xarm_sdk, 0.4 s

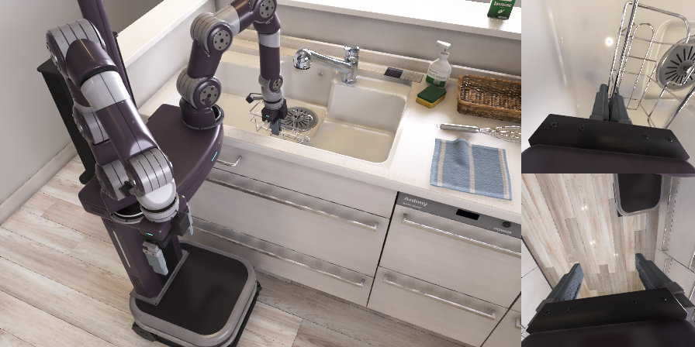R 266 -316 1051, 0 0 -100, 0 100 0, 94. L 206 433 772, 5 8 -100, 17 98 9, 7. Base. Camera 657 -720 1781, -29 65 -71, 92 38 -4
right.set_servo_cartesian([265.9, -315.7, 1050.8, -180.0, -0.1, -180.0])
right.set_gripper_position(850)
left.set_servo_cartesian([206.1, 433.3, 772.0, 175.1, 1.9, 170.0])
left.set_gripper_position(67)
base.move(0.0, 0.0, 0.0)

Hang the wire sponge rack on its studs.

right.set_servo_cartesian([265.0, -316.0, 1050.9, -180.0, 0.0, -180.0])
left.set_servo_cartesian([155.0, 459.4, 789.9, 166.3, 3.1, 172.7])
left.set_gripper_position(0)
